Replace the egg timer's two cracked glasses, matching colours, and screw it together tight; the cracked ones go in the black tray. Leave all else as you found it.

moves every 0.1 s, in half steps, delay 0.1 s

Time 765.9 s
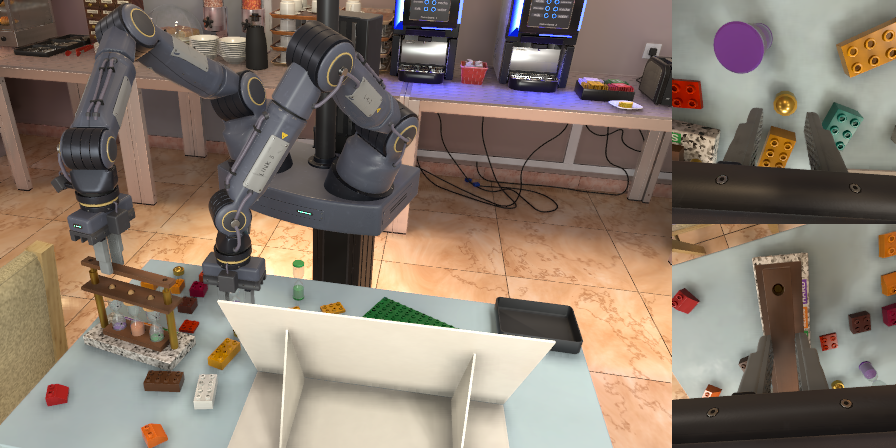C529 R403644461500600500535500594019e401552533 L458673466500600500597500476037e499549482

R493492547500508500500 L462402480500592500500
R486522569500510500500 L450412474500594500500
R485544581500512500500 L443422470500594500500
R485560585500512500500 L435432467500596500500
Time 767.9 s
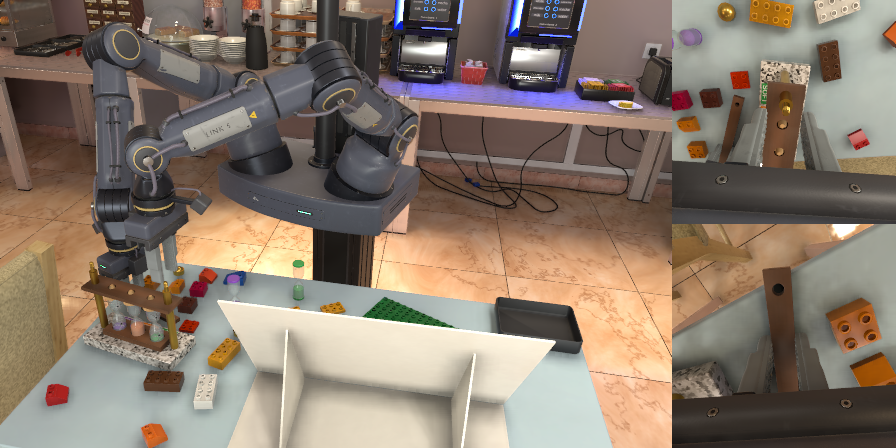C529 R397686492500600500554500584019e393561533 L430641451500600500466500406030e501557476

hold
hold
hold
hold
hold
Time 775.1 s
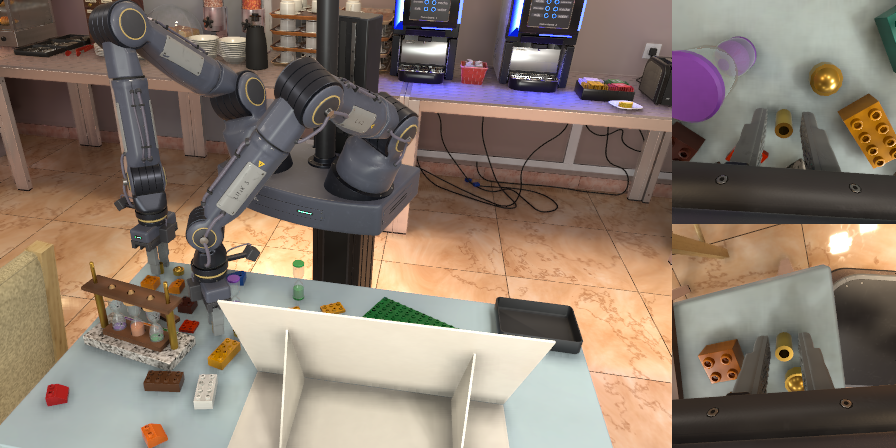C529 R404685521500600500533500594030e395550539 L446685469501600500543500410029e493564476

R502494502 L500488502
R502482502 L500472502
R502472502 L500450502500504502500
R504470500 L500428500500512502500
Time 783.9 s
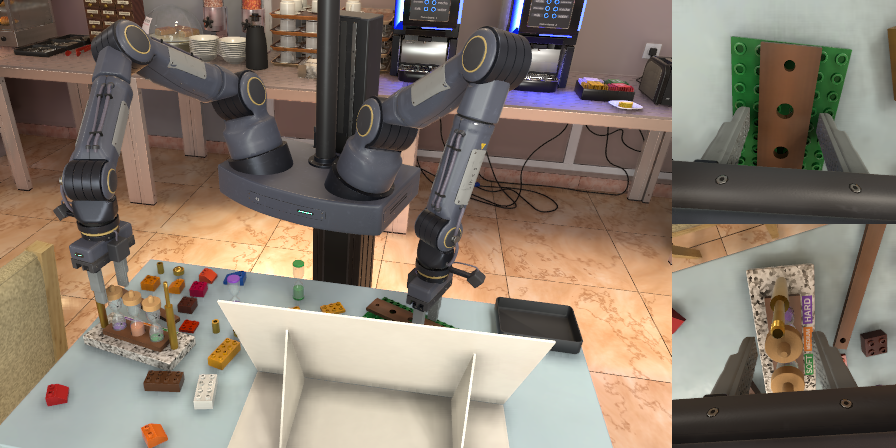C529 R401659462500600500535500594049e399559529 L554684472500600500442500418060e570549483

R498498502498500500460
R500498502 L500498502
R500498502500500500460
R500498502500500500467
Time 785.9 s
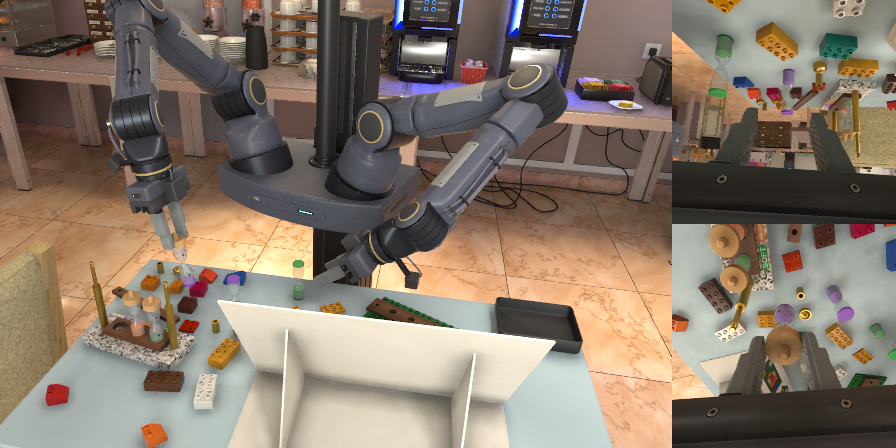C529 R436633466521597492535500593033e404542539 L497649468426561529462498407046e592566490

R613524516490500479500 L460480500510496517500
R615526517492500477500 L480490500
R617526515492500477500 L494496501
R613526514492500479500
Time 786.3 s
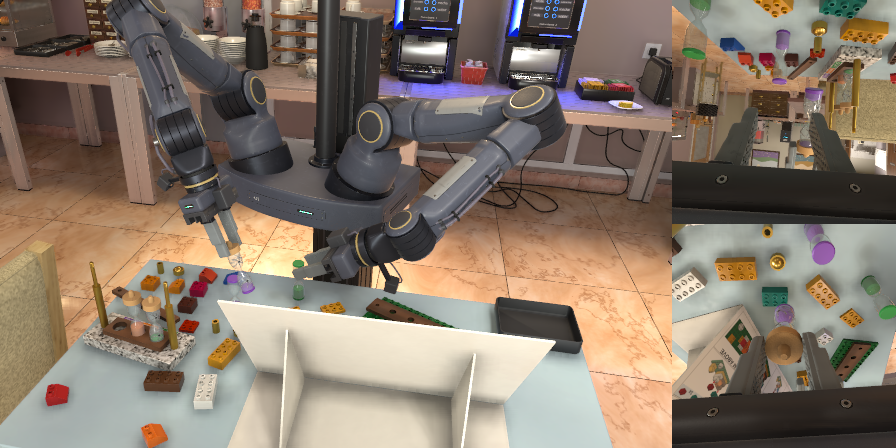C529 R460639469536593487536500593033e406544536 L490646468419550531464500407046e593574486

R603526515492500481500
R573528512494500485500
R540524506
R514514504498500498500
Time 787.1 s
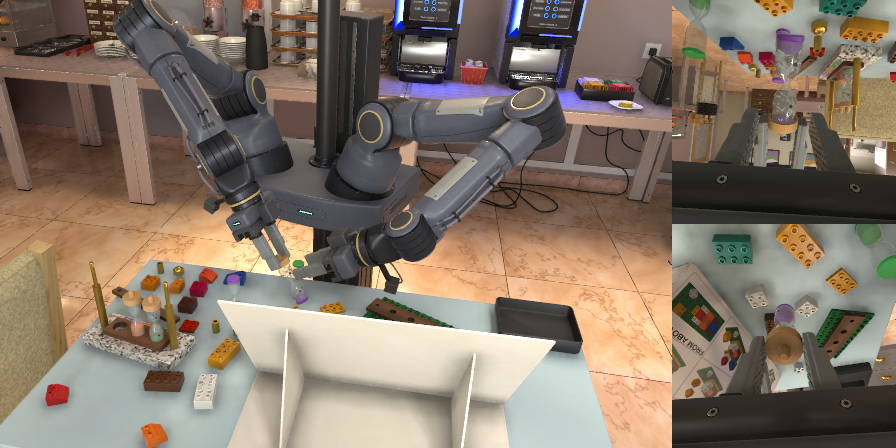C529 R480646471546587482536500593033e411548529 L490646468419550531464500407046e593575486

L491504505
L481510508
L468518513
L462524516
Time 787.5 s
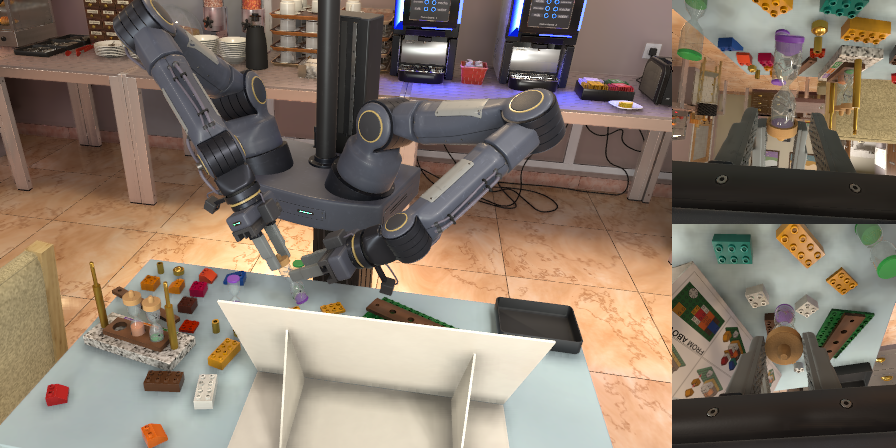C529 R480646471546587482536500593033e411548529 L487647468419550531464500407046e592576485

L466520516
L475512511
L485506508
L491504505500500500492
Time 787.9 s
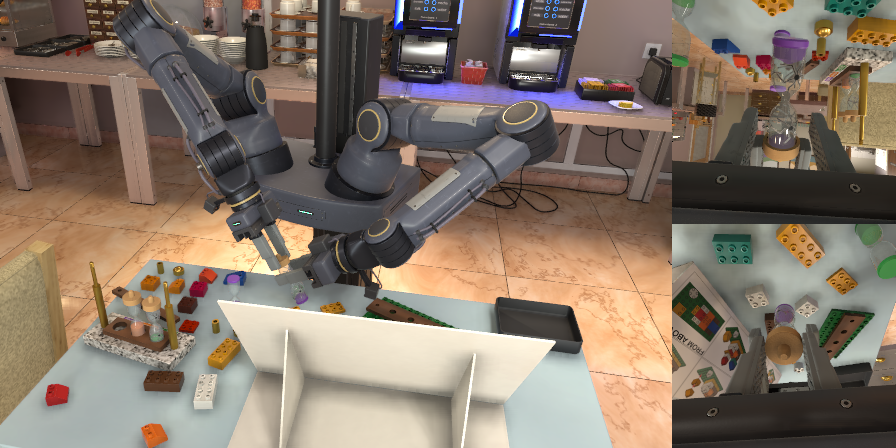C529 R480646471546587482536500593033e411548529 L481651471419550531464500407046e589580480

hold
hold
hold
L500498502498500500492
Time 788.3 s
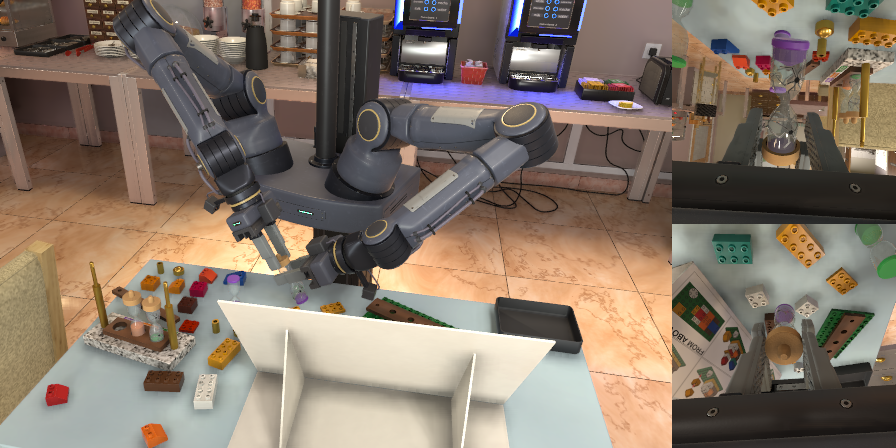C529 R480646471546587482536500593033e411548529 L480652471419550531464500407038e588580479

hold
L500498502500500500492
hold
L500498502500500500492
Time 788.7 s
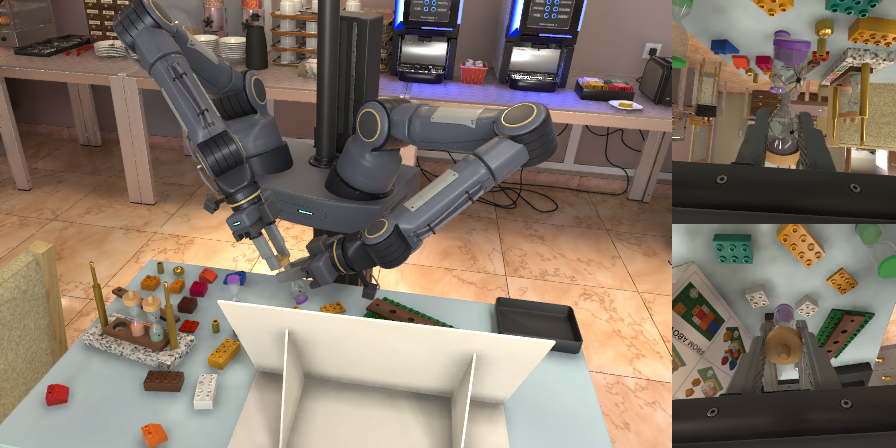C529 R480646471546587482536500593033e411548529 L480652471419550531464500407024e588580479

hold
L500498502500500500492
R498496504 L502502502
R495492506 L504506500
R493488505 L506510499
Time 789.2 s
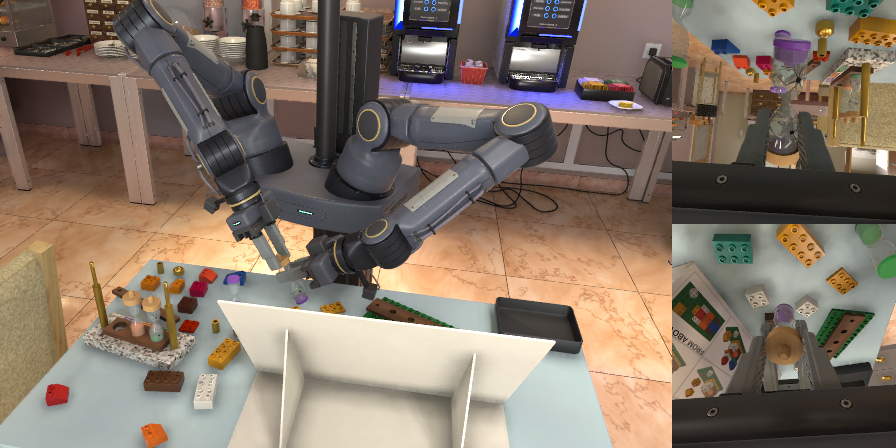C529 R480646471546587482536500593033e411548529 L480652471419550531464500407023e588581479

R491484505 L506512499
R489482505 L508514499
R487482507 L510516499
R485490510502500504500 L518512500503496494500
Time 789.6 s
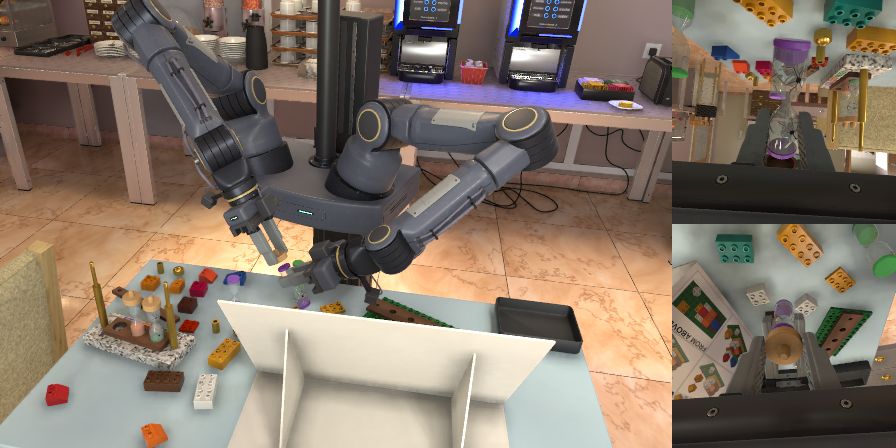C529 R479643472546587482536500593033e409547531 L482655470419550531464500407023e589583480

R481502512503500508500 L532506502505494489500
R468516519508500519500 L558506502512488481500
R451524527511500529500 L582510503517482474500
R436528533514500538500 L602512503522478468500
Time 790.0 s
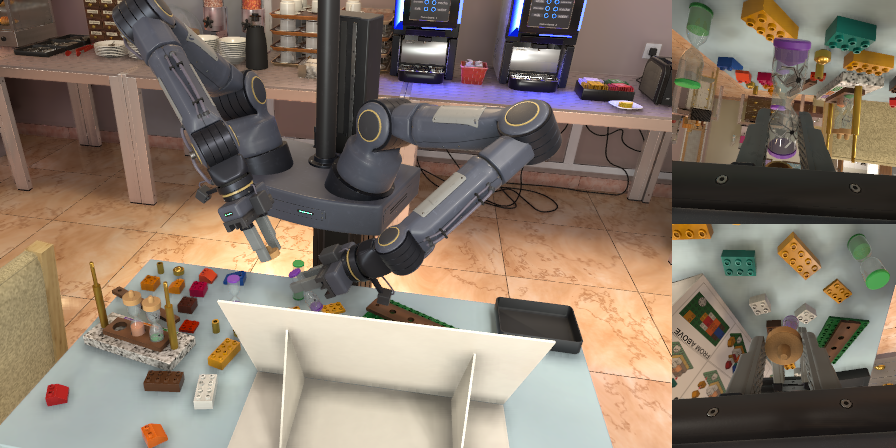C529 R474644474540590485536500593033e411544532 L489657470422554530469507405023e591578482

R428532536518500542500 L608512502522476464500
R430530535516500542500 L611512500520472464500
R440524530512500536500 L609512500518472466500
R457516523509500525500 L610512502518470466500
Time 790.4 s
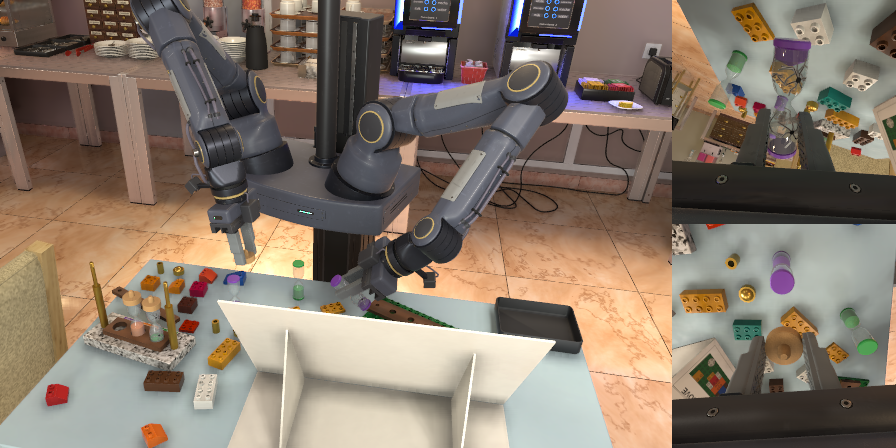C529 R460650481514599495536500593033e420540532 L511660470431568526491527404023e592563491

R472510515506500517500 L612512502518468466500
R487504507 L608512502516468468500
R496500504 L611512500514468467500
L613512500512466467500
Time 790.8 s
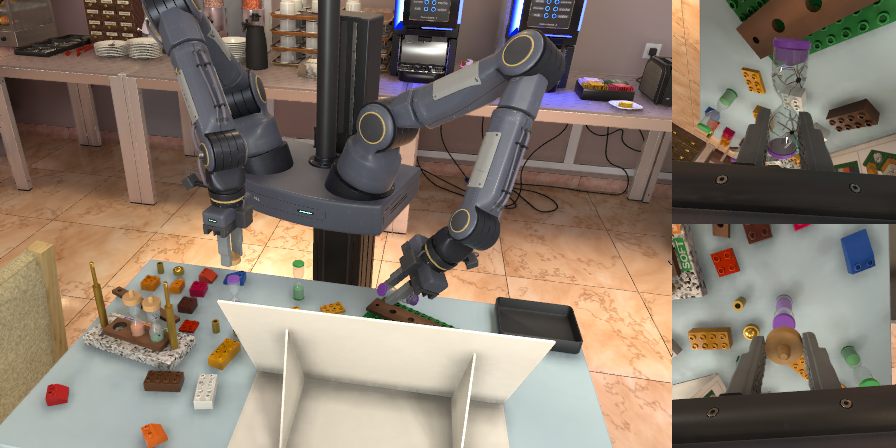C529 R454653484500600500535500593033e424539531 L535663470444580521520538409023e590552498

L611512500512464467500
L611512500509464469500
L613510500507462469500
L612510502505462470500
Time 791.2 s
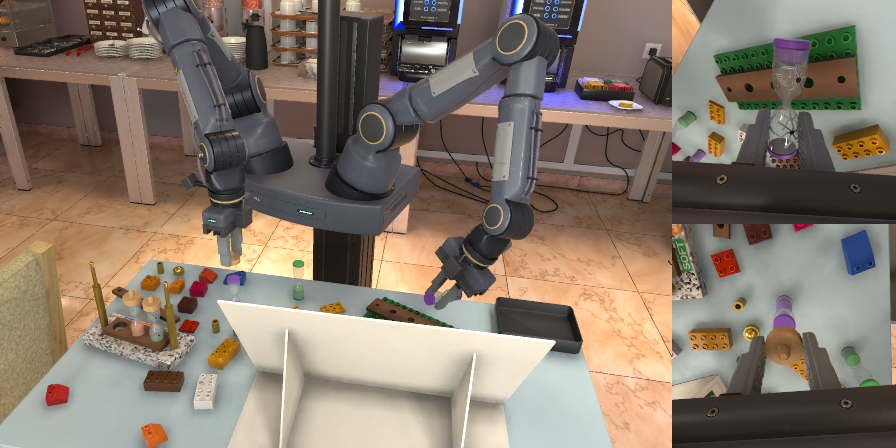C529 R454653484500600500535500593033e424539531 L559666470459590515551537422023e588546502

L613510500503462470500
L611510500503460472500
L615508499501460472500
L613508500499460472500
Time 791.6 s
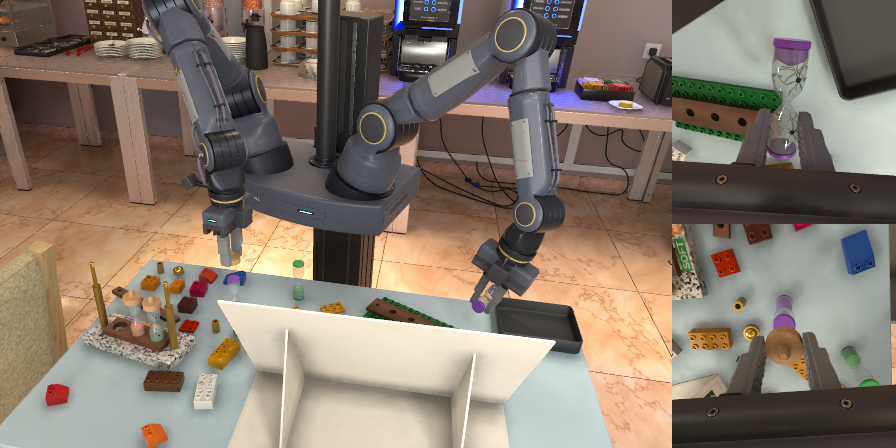C529 R454653484500600500535500593033e424539531 L580668470473596510574527439023e587544504

L608508502497460474500
L606508502495460475500
L597508501494464477500e514514500
L572506500496474483500e512512499
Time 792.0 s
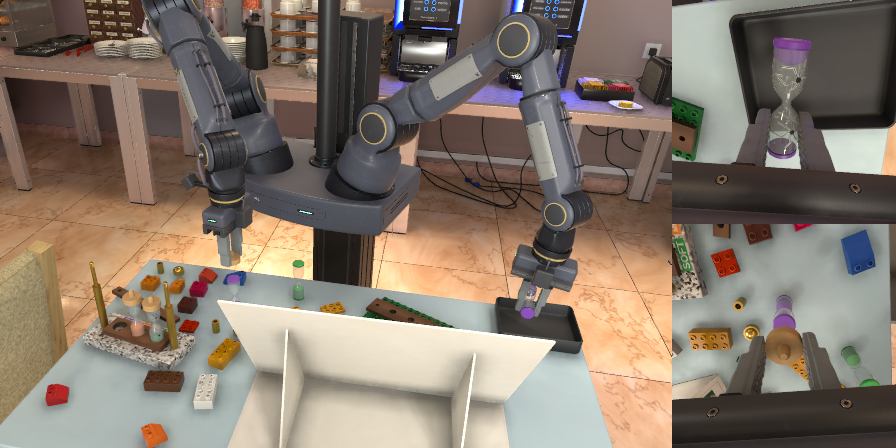C529 R454653484500600500535500593033e424539531 L603670470490599504593511464023e588546503

L546502501497482490500
L520498502
L504498502
hold
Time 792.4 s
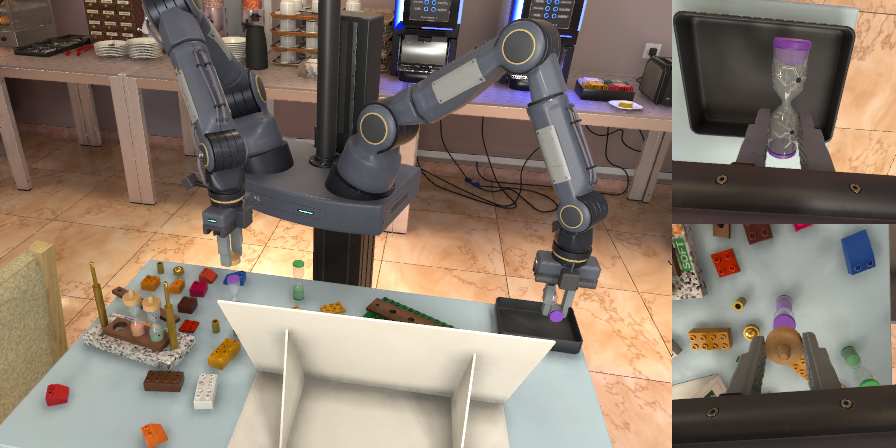C529 R454653484500600500535500593033e424539531 L617671469500600500598500481023e590547503

hold
R500512502 L500510502
R500526502 L500524500
R500536502 L500542500498498500500
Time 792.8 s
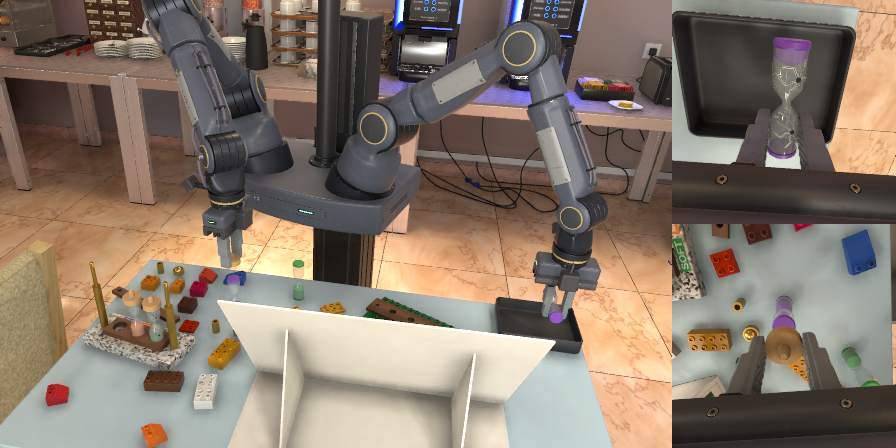C529 R454655484500600500535500594033e424539531 L617673469500600500598500481023e590548503

R500538502 L500550500
R500530502 L500546502
R500520502 L500534502
R498514502 L500522502
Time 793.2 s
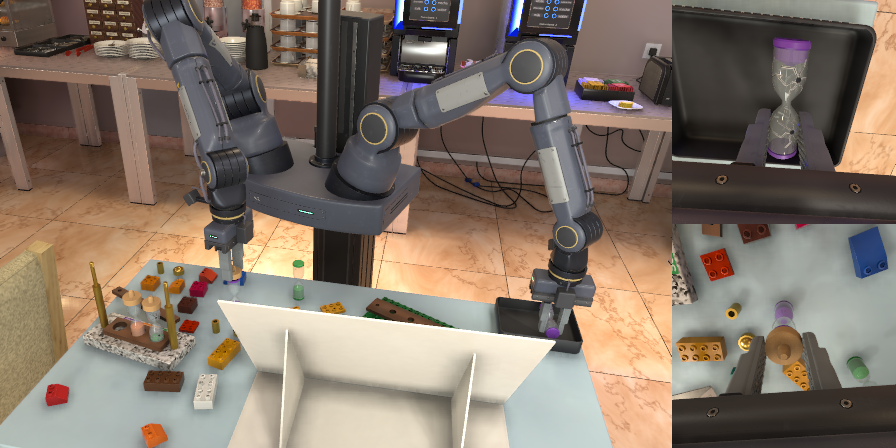C529 R454662484500600500536500593033e425543527 L617683469500600500598500482023e593555500

R500512504 L500510502
R500512504 L500502502
R500510502
R500510502
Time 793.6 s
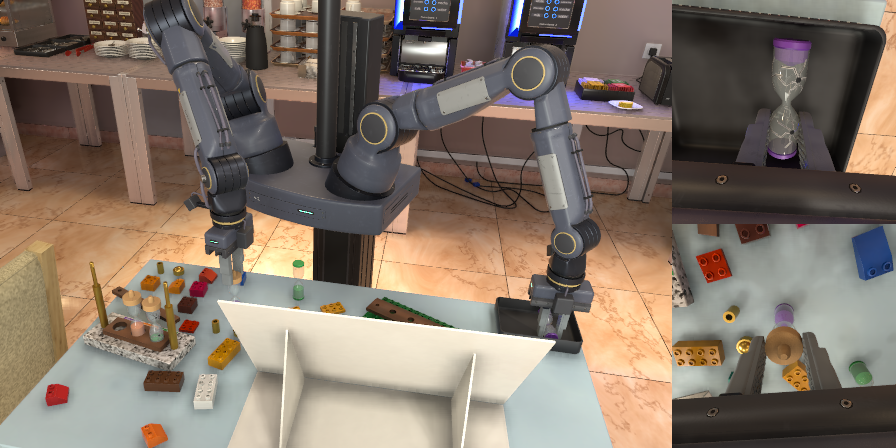C529 R454665484500600500535500594033e426545525 L618685469500600499598500482023e594557499

R500510502
hold
hold
R498502504 L498498502500500500510
R496490504 L498498502500500500509
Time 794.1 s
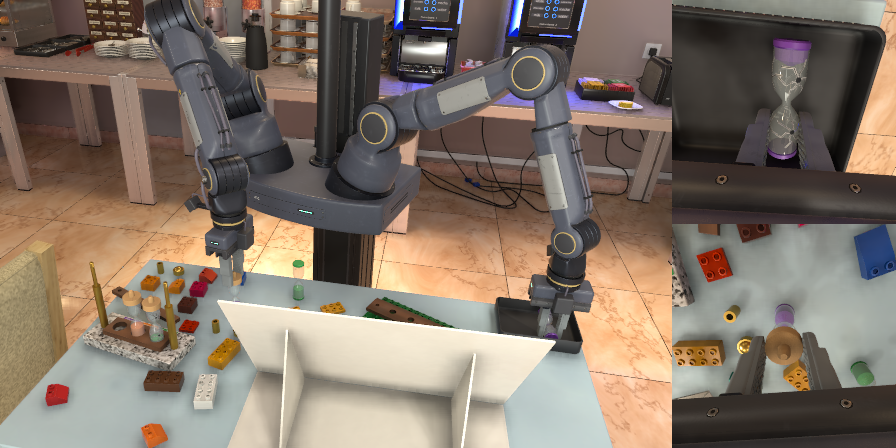C529 R454665483500600499535501594033e426545525 L618685469500600499598500482023e594557499

R488468503
R472446497
R443446492
R415458487
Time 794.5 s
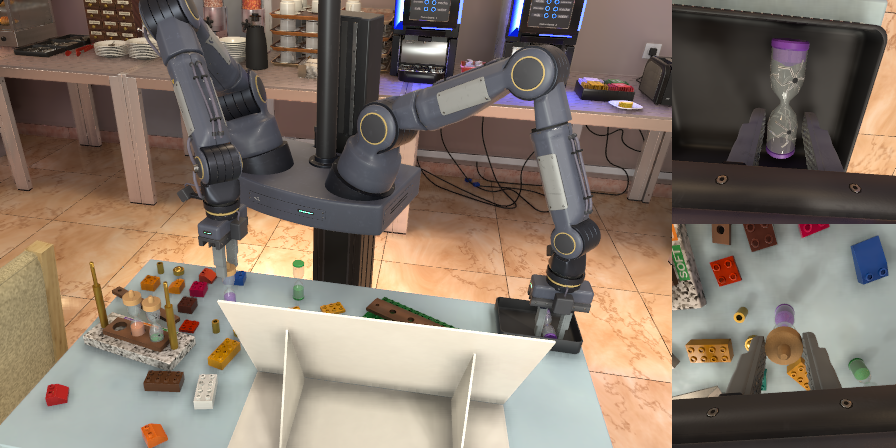C529 R450658483500600499535500594033e423542528 L617685469500600500598500482032e594557499

R399470483
R397480483 L500496502
R395486482 L500490502
R397488483 L500480502
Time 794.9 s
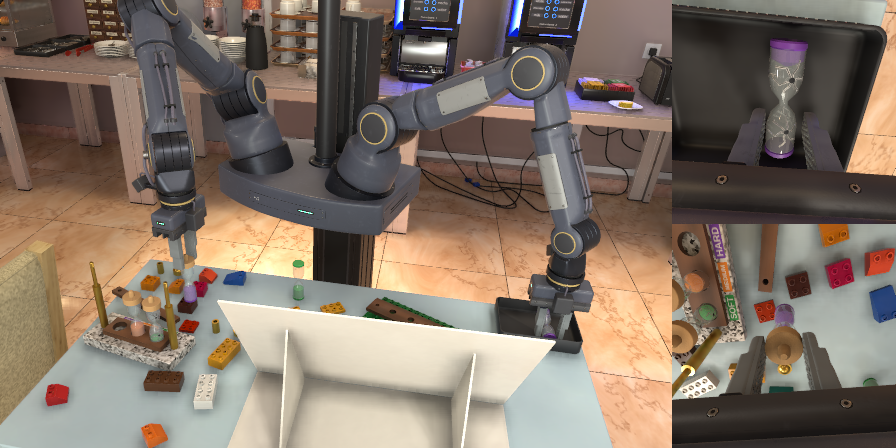C529 R432652479501600500535500594033e412541535 L617685469500600500598500482032e594557499

R399492483 L500464502
R407498484 L500454502
R431504488 L500460502
R458508495 L498472502
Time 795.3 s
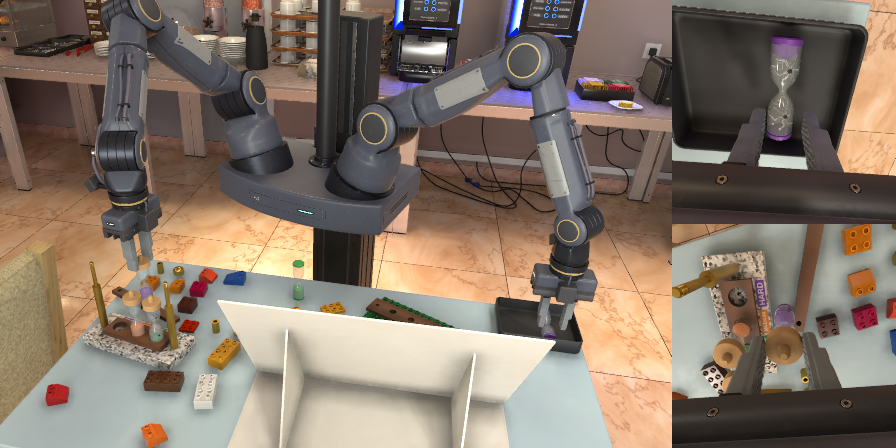C529 R409651475501600500535500593033e403545537 L618678469500600499598500482032e592553501

R482506498500500502500 L500486502
hold
hold
hold
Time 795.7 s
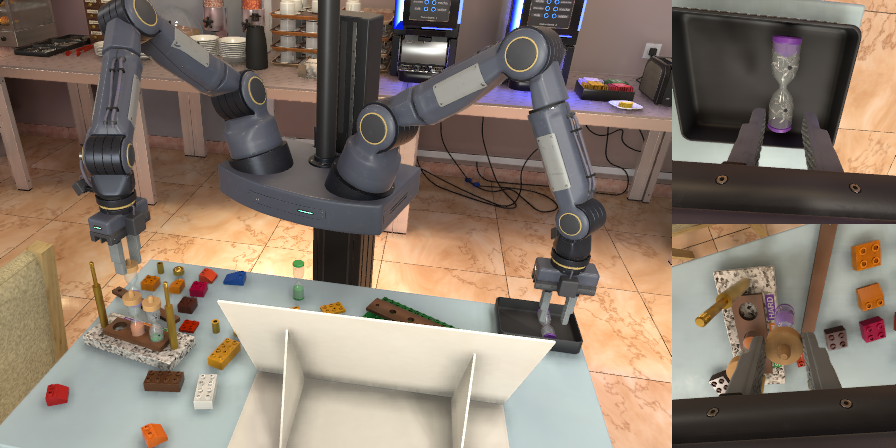C529 R405652474500600500535500594033e401547537 L618675469500600500598500482032e591550502

R495500489
R488500477
R484500464
R481500458
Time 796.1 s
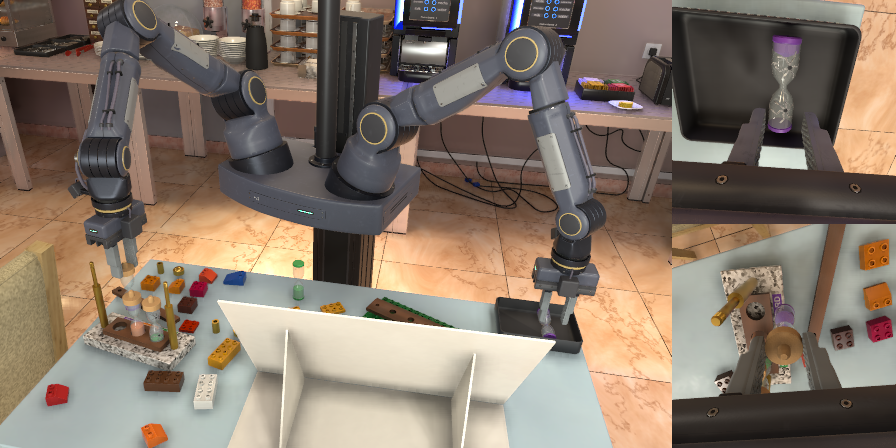C529 R404653470500600500536500593033e401549535 L618675469500600500598500482032e591550502

R482504458
R485506468
R492508481
R497510494
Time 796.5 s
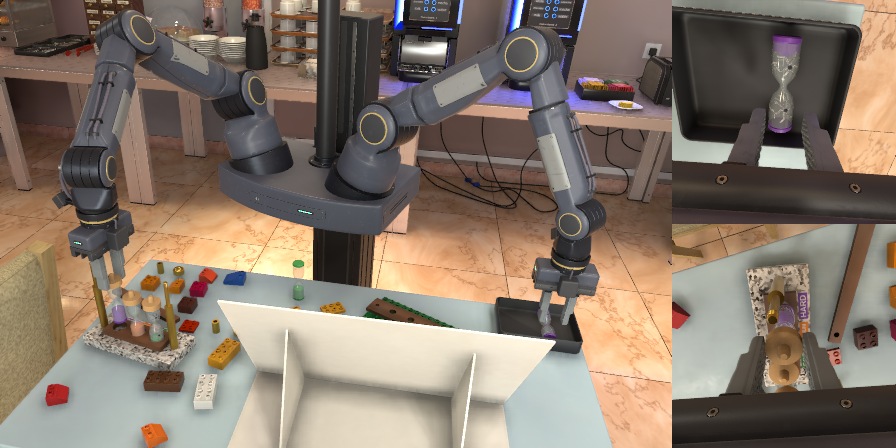C529 R401654462500600500535500593033e401555530 L617675469500600500598500482032e591550502

R498512502
R498512504
R500512504
R500512502
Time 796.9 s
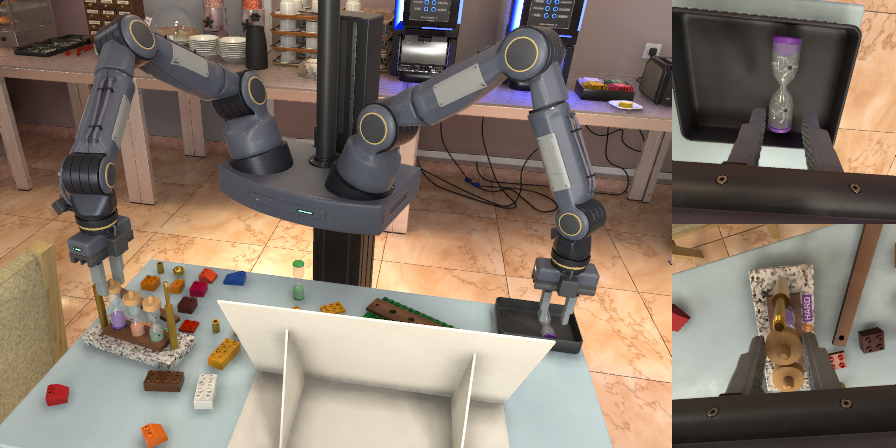C529 R400656462500600500535500594033e401557529 L618675469500600500598500482032e591550502

R500514502
R500514502
hold
hold
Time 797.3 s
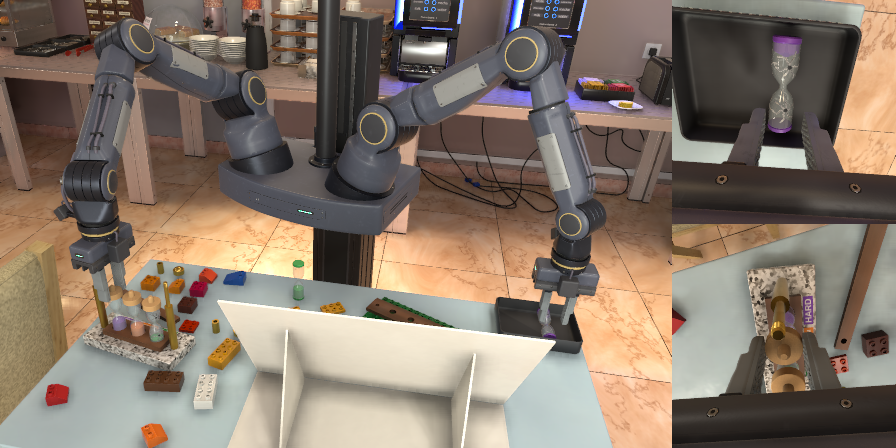C529 R401660462500600500535500594033e400558528 L618675469500600500598500482032e591550502

R498500502500500500516
hold
hold
hold
R500496504
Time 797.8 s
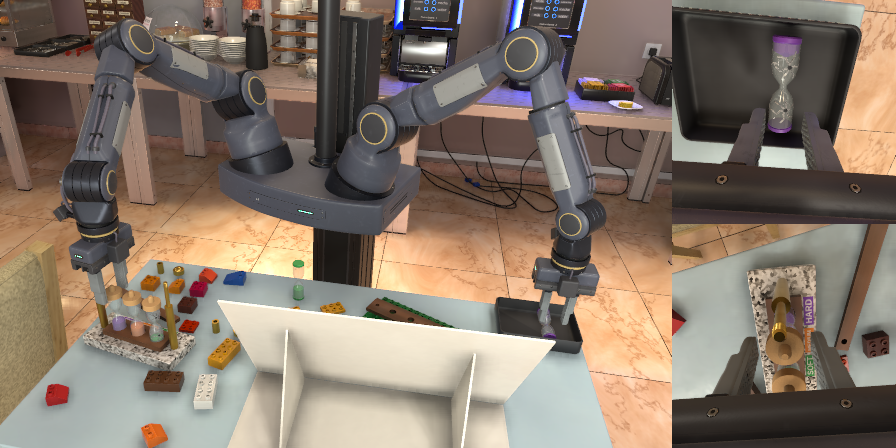C529 R400660462500600500535500594049e400559528 L617675469500600500598500482032e591550502

R500486504
R500472502
R504456500
R512446497
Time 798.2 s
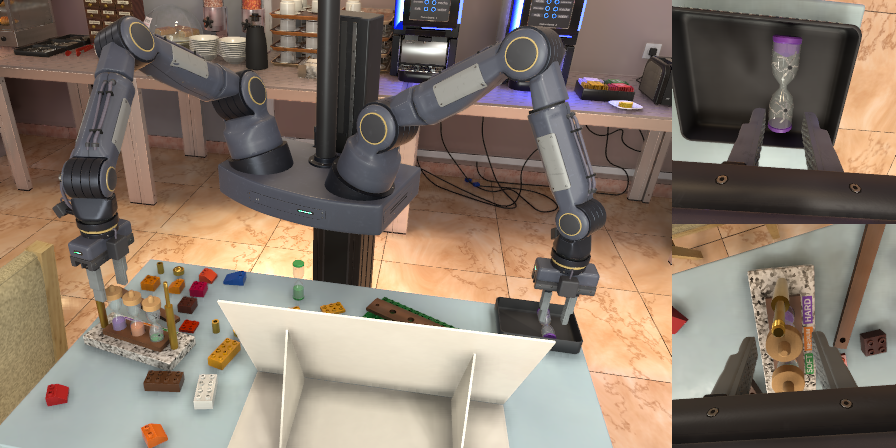C529 R400657462500600500535500593049e401557529 L617675469500600500598500482032e591550502

R538458488
R565474477
R579494473
R575504474
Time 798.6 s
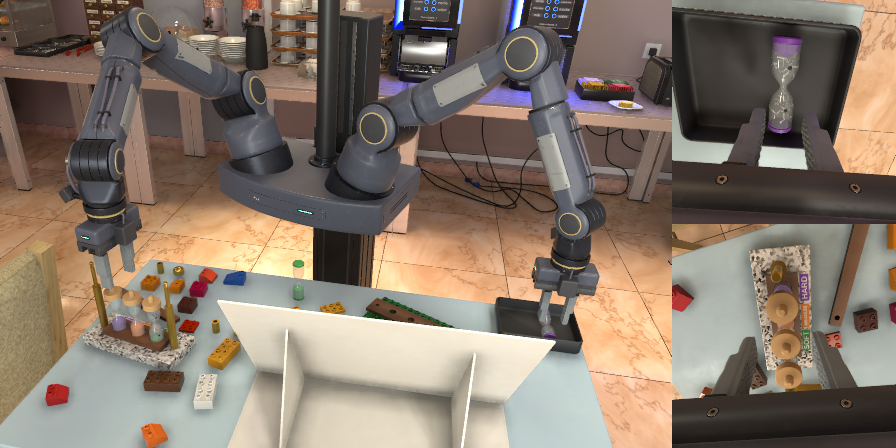C529 R408649459500600500535500594049e405553528 L618675469500600500598500482032e591550502

R556508482
R538506488
R515502496
R504500500
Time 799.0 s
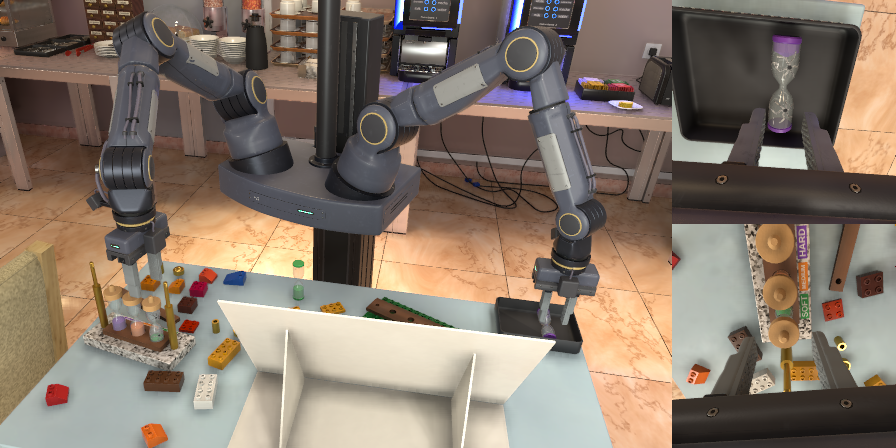C529 R420650455500600500535500594049e412555523 L618675469500600500598500482032e591550502

hold
hold
R500514502 L488494503502506502514
R500530502 L472490503503516508500
R498540504 L447484504504528515500
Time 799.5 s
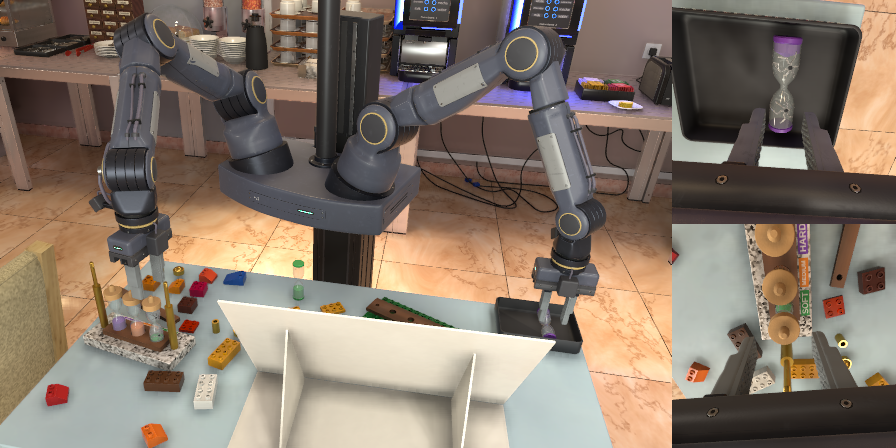C529 R421651454500600500535500594049e412556523 L617675469499600500598501480032e591550502

R498540504 L429480506506536521500
R500528502 L419476505505542527500
R500512502500500500460 L417474505503544528500
R500502502500500500460 L415474505501544528500
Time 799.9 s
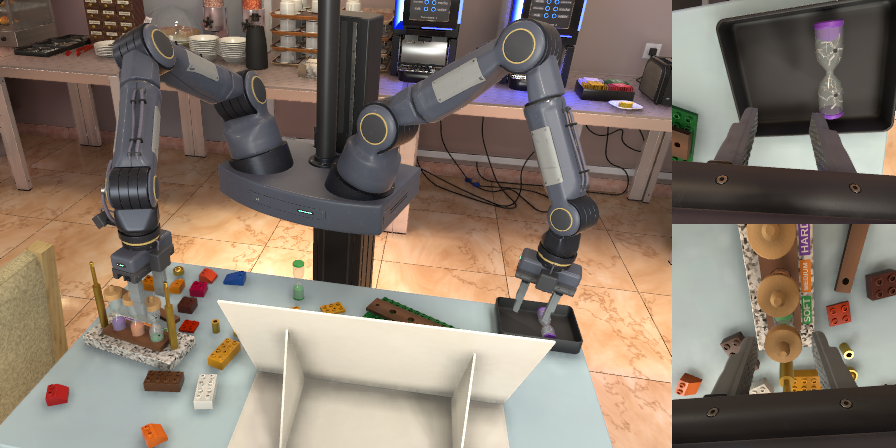C529 R421659454500600500535500594049e412560520 L603671469486599506589515458046e591548504

R500500502498500500460 L415474505499542530500
L413474505497542532500
R498498502500500500464 L415474505495542532500
L413472505493542531500
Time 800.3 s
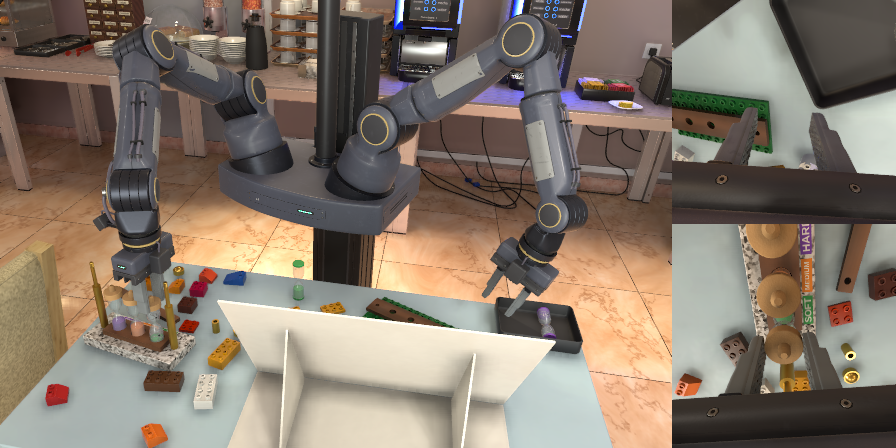C529 R421660454500600500535500593033e412560520 L585666470468594512566532432046e591547506

L415472505490540533500
L417474505488538533500
R500496504 L415472505486538535500
R500484504 L413470505486536535500
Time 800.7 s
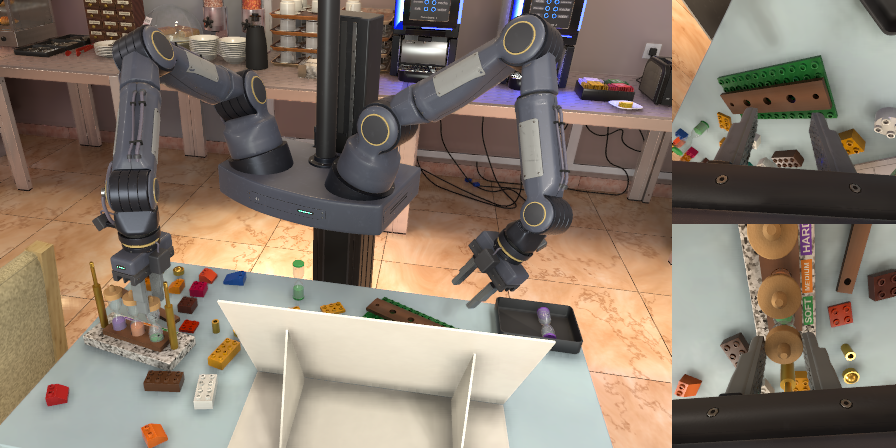C529 R421660454500600500535500593033e412560520 L568661470451585518535538414046e592548507

R502468504 L415470505484536536500e518524500
R507454513498500498500 L417472505482534536500e520528500
R513446528499500494500 L417472505482532536500e521530496
R528454555497500490500 L417470505480530536500
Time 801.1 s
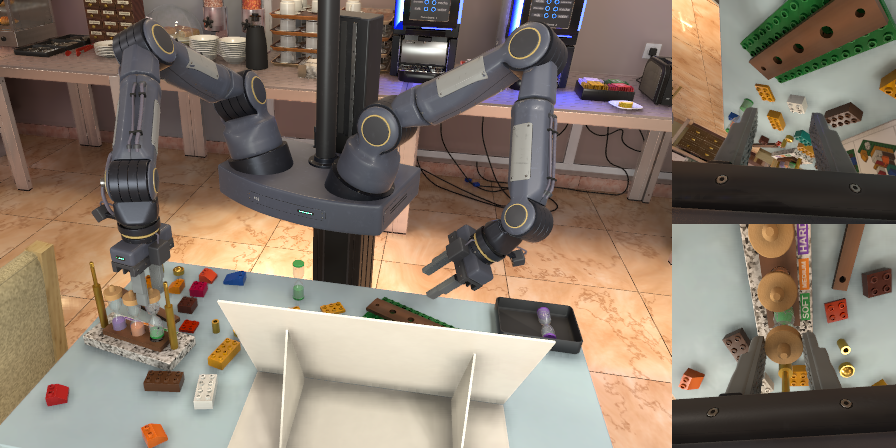C529 R422654455500600500535500594033e411556523 L550655471436573524501532405046e595552507

R543468583495500487500 L417470503478528538500
R560484593494500485500 L419470505478526538500
R575492585494500483500 L425472504478524536500
R590498564496500483500 L443478502481518526500
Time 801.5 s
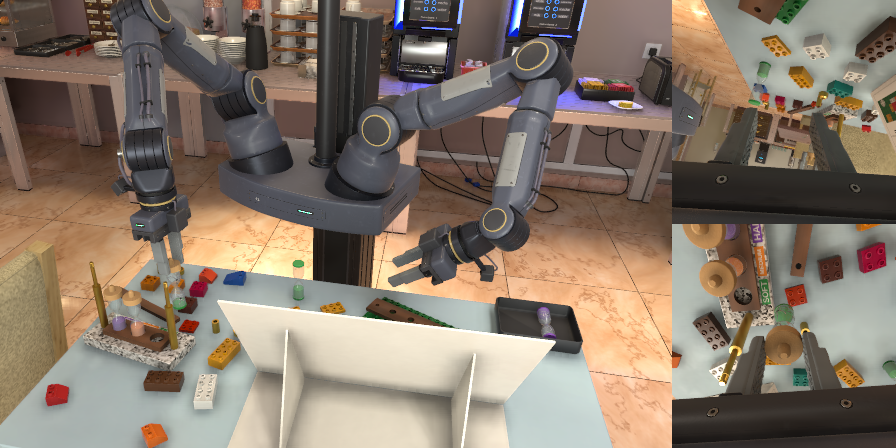C529 R431647470509600496535501593033e408544534 L532649471424559529474514404046e599559505

R608498544494500481500 L462484502488510519500
R614498525494500481500 L482492502495504510500
R619498515494500483500
R616498505494500483500
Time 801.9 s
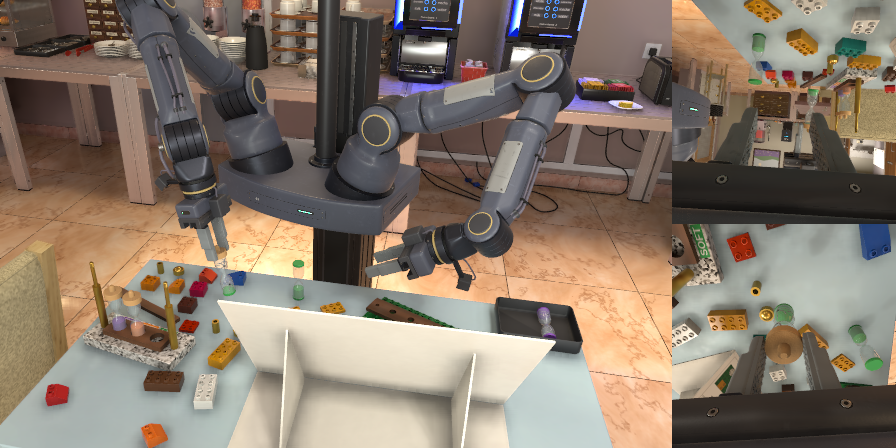C529 R452647479521597492536500593033e411539537 L524646471419550531464500407046e601564503

R619496501494500483500
R615496495494500483500
R617496493494500485500
R618496489494500485500
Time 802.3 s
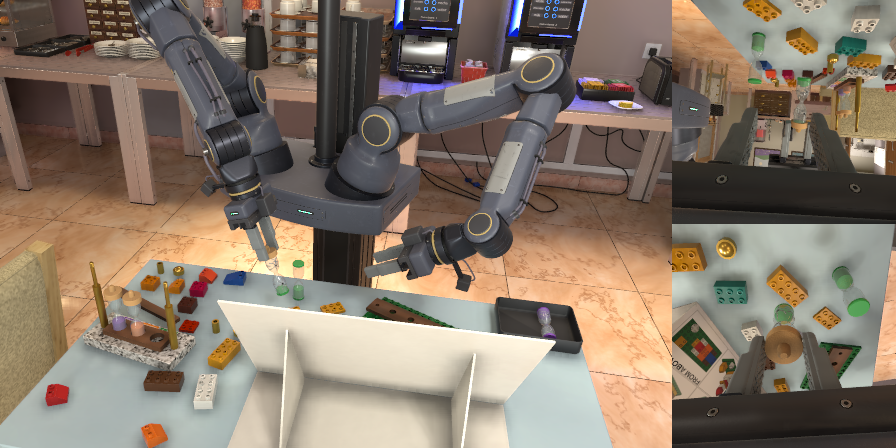C529 R474647480531594488536500593033e419540532 L523646471419550531464500407046e601564503

R618496489494500485500
R610496488494500485500
R602496487494500485500
R582496489495500487500 L498498504
